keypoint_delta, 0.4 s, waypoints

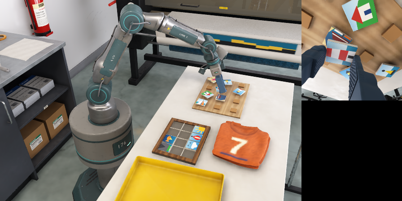R 332 843 1306, 36 93 2, 6 -4 100, 46. Base. Camera 915, -2 58 82, 100 4 0

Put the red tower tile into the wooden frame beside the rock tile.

R409485366515492498464515480 B500500500
